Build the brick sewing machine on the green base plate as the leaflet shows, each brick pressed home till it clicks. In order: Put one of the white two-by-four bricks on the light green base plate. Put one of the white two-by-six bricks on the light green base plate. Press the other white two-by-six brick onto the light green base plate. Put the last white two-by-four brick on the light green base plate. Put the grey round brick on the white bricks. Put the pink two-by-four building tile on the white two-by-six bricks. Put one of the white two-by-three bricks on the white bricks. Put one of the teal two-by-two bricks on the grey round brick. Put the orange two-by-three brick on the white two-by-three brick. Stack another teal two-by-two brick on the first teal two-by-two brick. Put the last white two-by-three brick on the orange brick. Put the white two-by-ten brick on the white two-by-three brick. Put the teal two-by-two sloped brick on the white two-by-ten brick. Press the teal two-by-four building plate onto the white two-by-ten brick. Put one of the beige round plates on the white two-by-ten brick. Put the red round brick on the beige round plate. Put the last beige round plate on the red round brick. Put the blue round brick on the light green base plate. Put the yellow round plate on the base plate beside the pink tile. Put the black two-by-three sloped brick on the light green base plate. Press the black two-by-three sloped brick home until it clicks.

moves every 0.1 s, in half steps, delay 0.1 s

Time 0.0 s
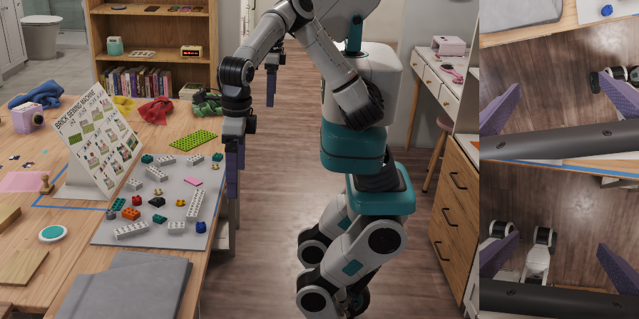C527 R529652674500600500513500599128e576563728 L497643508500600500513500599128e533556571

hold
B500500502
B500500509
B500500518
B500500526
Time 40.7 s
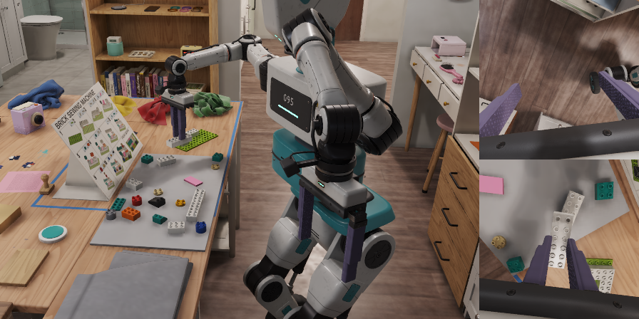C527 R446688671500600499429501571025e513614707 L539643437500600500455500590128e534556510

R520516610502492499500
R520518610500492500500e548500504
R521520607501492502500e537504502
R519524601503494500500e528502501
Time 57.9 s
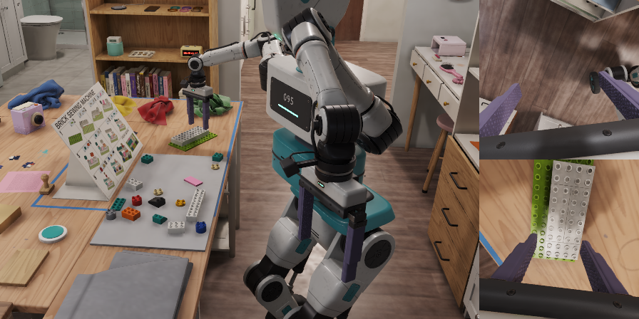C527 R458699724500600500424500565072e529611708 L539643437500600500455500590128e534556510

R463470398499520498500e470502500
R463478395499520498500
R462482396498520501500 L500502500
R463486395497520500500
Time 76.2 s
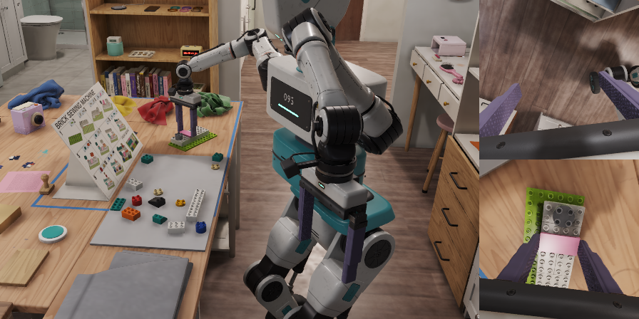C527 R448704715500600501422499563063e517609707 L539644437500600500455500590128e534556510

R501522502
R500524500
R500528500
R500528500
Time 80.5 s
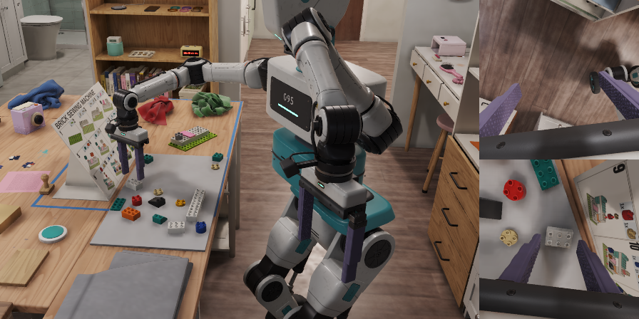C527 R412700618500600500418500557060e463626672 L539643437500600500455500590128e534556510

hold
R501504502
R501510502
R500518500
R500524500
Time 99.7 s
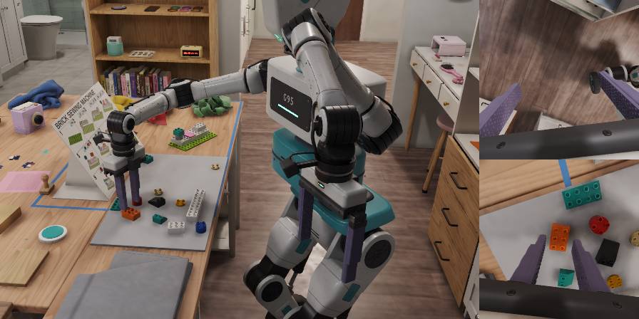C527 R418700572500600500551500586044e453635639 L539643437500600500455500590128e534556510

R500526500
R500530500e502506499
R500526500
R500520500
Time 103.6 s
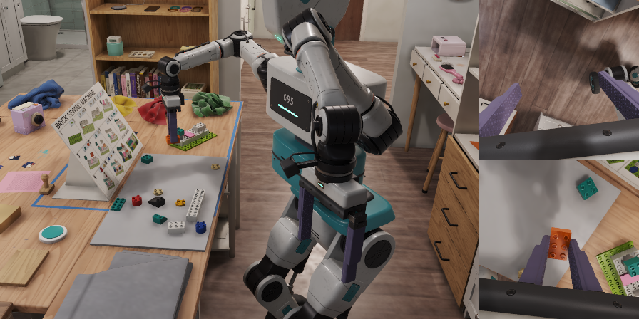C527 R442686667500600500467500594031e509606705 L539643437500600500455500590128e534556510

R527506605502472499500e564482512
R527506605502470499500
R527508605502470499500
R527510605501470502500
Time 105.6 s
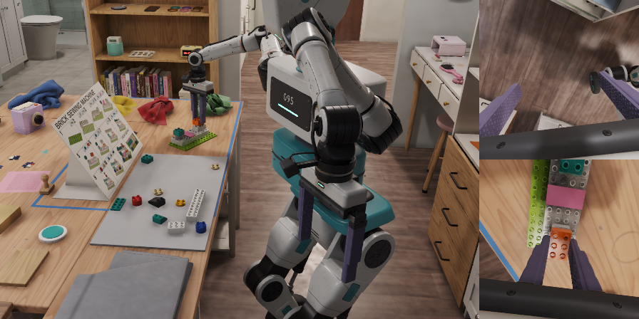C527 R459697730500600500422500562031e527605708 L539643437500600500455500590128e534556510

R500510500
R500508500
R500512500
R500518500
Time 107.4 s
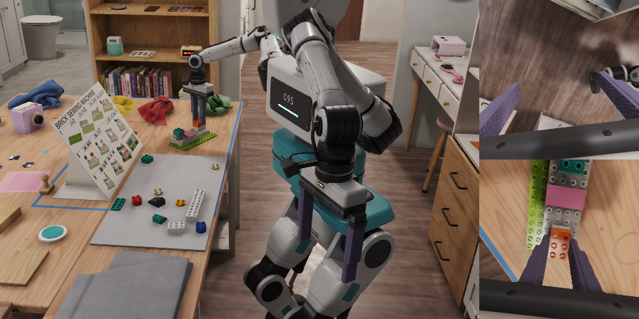C527 R459699730500600500422500562040e527605708 L539643437500600500455500590128e534556510

hold
R500498500
R498488497
R494474492500502500504
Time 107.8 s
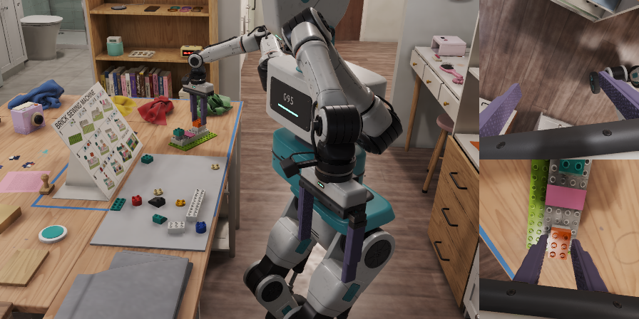C527 R459698730500600500422500562040e527605708 L539643437500600500455500590128e534556510

R486460478500508500500
R475456461500516500500
R469464453500526500500
R466476448500534500500
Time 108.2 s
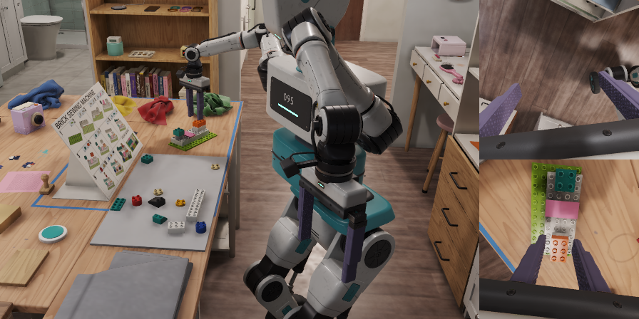C527 R454689723500600501430499571044e526603707 L539643437500600500455500590128e534556510

R465484447499536498500
R465490447499536498500
R462494446500536500500
R463496445500536500500
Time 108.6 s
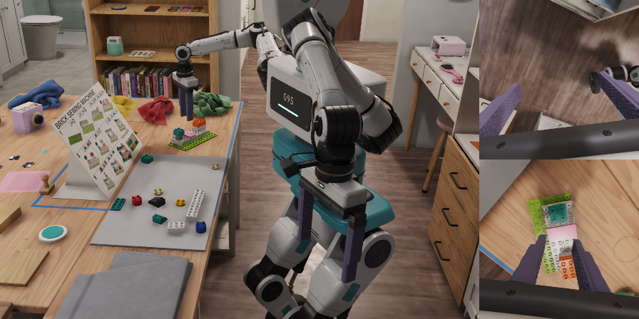C527 R447686713500600501449500586044e521602707 L539643437500600500455500590128e534556510

R463498445498536501500
R465502447498536501500
R465504447500536500500
R463504445500536500500
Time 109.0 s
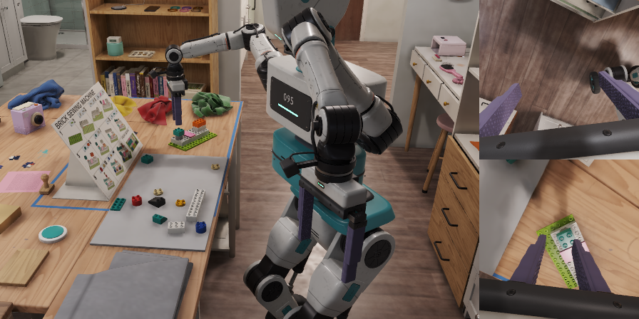C527 R439686701500600500474500597044e514604706 L539643437500600500455500590128e534556510

R463506445498536501500
R465508447498536501500
R465510447500536500500
R462512446500538500500
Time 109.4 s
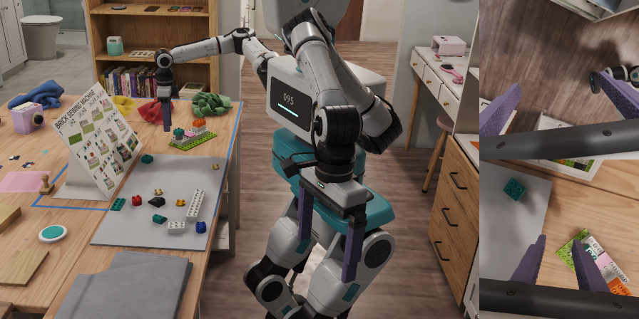C527 R430688687500600500505500600044e503608704 L539643437500600500455500590128e534556510

R465514447500538500500
R465514447500536500500
R466518448498536501500
R464520449498536501500
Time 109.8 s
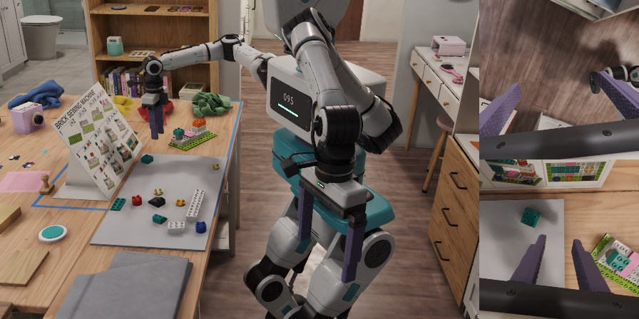C527 R423691677500600500529500596044e495612701 L539643437500600500455500590128e534556510

R466526448500534500500
R468530451500528500500
R476532465501518502500
R487526482
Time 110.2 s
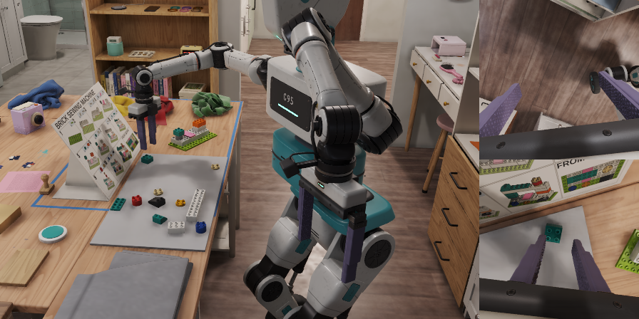C527 R416697666500600500552499586044e484619695 L539643437500600500455500590128e534556510

R497516492498500501500
hold
hold
hold
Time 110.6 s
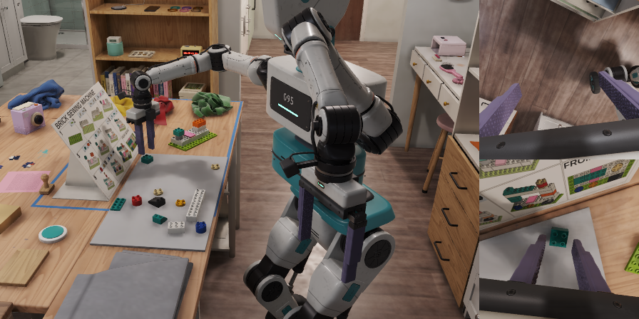C527 R415699665500600500552500586044e483620694 L539643437500600500455500590128e534556510

R499504498
R499510498
R500518500
R500526500
R500530500
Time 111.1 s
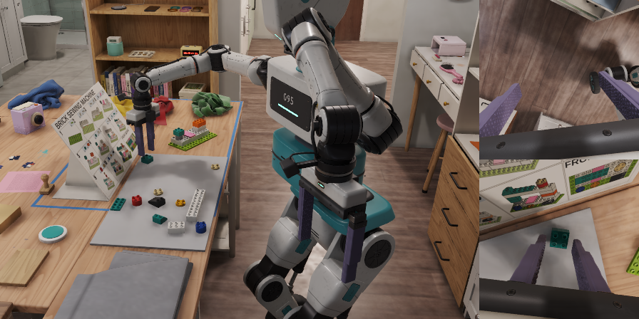C527 R415702665500600500552500586044e483620694 L539643437500600500455500590128e534556510

R500528500
R500520500
R500512500
hold
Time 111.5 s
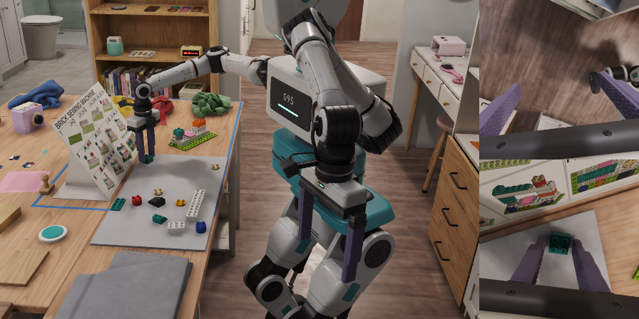C527 R415708665500600500552500586044e482622693 L539643437500600500455500590128e534556510

R500502500
R500500500500500500460
R500500500500500500460
R500500500500500500460
hold
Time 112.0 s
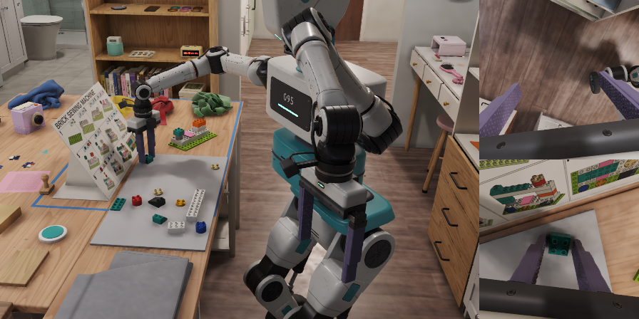C527 R415708665500600500552500586044e482622693 L539643437500600500455500590128e534556510

hold
R500500500500500500469
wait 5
R502488503
R506474511
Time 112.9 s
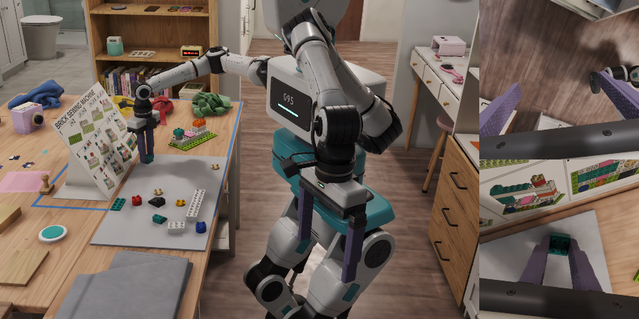C527 R415708665500600500552500586031e483621694 L539643437500600500455500590128e534556510

R516458528500502500500
R528450547500504500500
R538450564500506500500
R544454572499508498500
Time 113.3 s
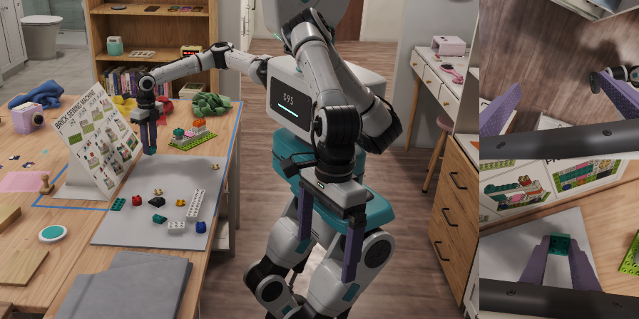C527 R419700671499600500553500585031e488617697 L539643437500600500455500590128e534556510

R548460577500508497500e562466529
R549466581502508499500e561474524
R550472583500508500500
R550480583499508498500
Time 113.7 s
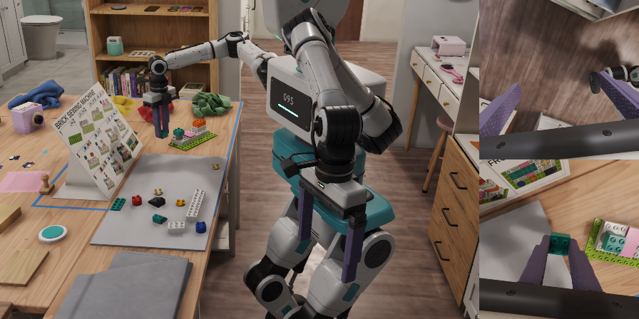C527 R430690690499600500558500581031e505608704 L539644437500600500455500590128e534556510

R546492578500508497500
R539504568502506499500
R525514543
R514520522
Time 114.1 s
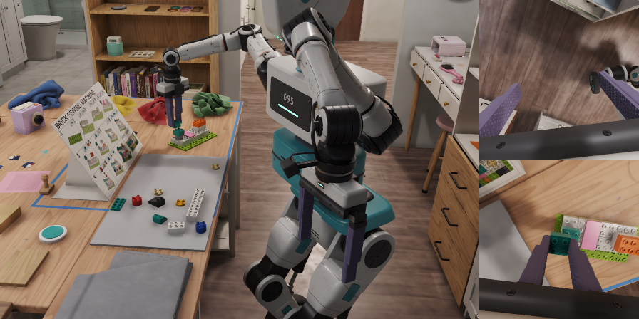C527 R440689705500600500562500578031e513604706 L539643437500600500455500590128e534556510

R503514508
hold
R500500500
hold
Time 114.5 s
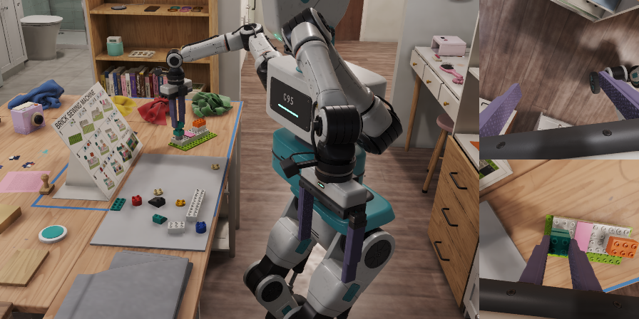C527 R441691707500600500562500578031e513604706 L539643437500600500455500590128e534556510

hold
R500504497
R500508497498500501500
R500508500
R501508502
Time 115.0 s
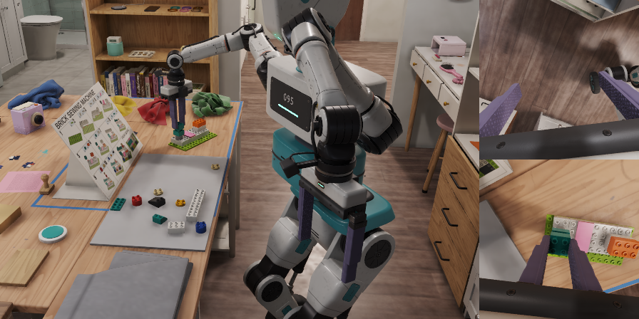C527 R441693707500600500562501578031e513604706 L539643437500600500455500590128e534556510

R500510500
R500514500
R500518500
R500522500
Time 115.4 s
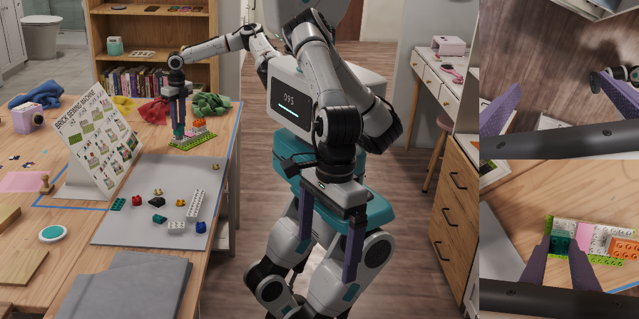C527 R441694707499600500562501578031e513604706 L539644437500600500455500590128e534556510

hold
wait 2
R500508500
R500500500500500500510
R500498500500500500509
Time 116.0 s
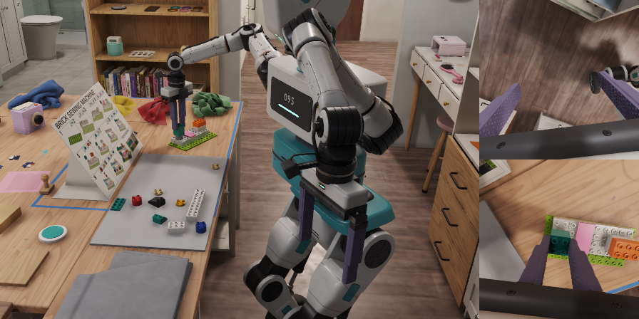C527 R441694707500600500562501578031e513604706 L539644437500600500455500590128e534556510

hold
hold
R500498500
R500484497
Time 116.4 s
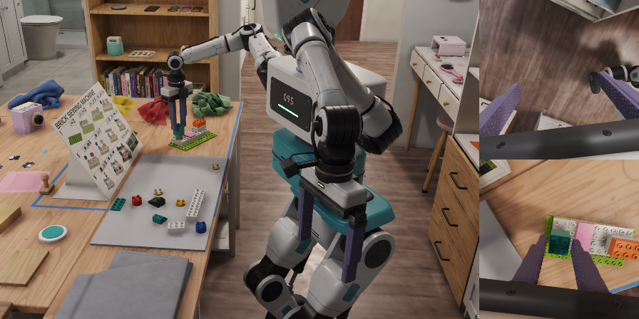C527 R441694707500600500562500578040e513604706 L539643437500600500455500590128e534556510

R501466492500500500504
R502444473500498500500
R505428451500494500500e517496502
R507432427500490500500
